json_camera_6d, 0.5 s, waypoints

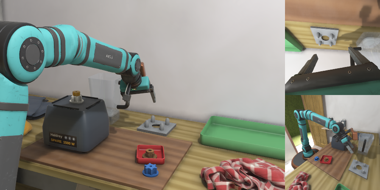R -6 23 1336, 22 60 77, -97 11 20, 100. Camera 539, 3 -96 -28
{"arm": {"position": [-0.006, 0.023, 1.336], "rotation": [-0.039, 0.792, -0.610, -0.974, 0.106, 0.200], "gripper": 0.100}}

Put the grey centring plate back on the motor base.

{"arm": {"position": [0.043, 0.072, 1.359], "rotation": [-0.216, 0.877, -0.429, -0.938, -0.065, 0.340], "gripper": 0.100}}
